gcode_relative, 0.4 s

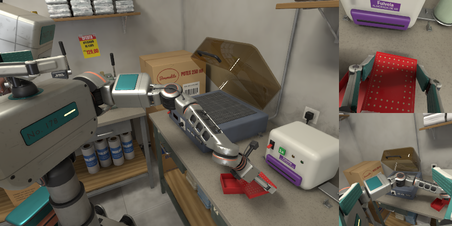R 308 -83 1534, 25 97 -7, 97 -25 -1, 144. L 813 287 972, 55 42 -72, 61 -79 0, 89. Camera 725 -390 1613, -36 81 -46, 93 37 -7

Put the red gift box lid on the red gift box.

T1 G91 G1 X0.0 Y0.1 Z0.0
T2 G91 G1 X-77.2 Y11.6 Z-11.5 A0.0 B0.0 C-11.8 S79.2
